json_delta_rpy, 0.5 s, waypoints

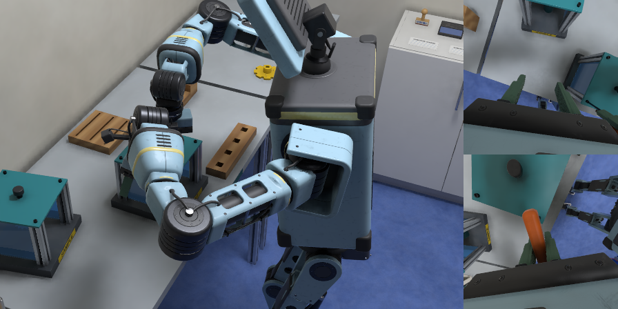R 368 75 265, -1 2 -100, -93 -37 0, 17. L 429 239 282, 31 -1 -95, -5 -100 0, 60. Base. Camera -10 1374 1325, 13 -77 -62, -98 -19 3

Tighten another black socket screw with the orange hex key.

{"right": {"position": {"x": 0.0, "y": 0.0, "z": 8.0}, "grip": 0.00}, "left": {"position": {"x": 0.2, "y": 1.1, "z": -0.7}, "rotation": {"roll": 0.2, "pitch": 0.3, "yaw": -0.2}}, "base": {"forward": 0.0, "left": -0.2, "turn_left": 0.0}}
